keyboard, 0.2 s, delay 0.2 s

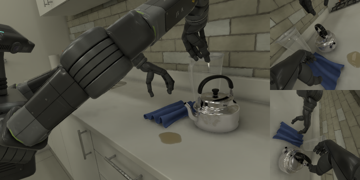R 204 99 601, 43 90 7, -15 0 99, 45, tips 15 17 124, 21 77 125, 4 77 125, -12 78 122, -28 80 109. L 78 245 731, 6 99 -15, -100 5 -2, 58, tips 15 -10 125, 21 -83 125, 4 -84 125, -12 -84 122, -27 -86 109. Camera 353, -4 29 96, 99 12 0

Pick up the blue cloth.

R> d6 f22 w10 x1 thumb 0 2 0 index 0 -2 0 middle 0 -2 0 ring 0 -1 0 little 0 -2 0 L> a4 f25 s1
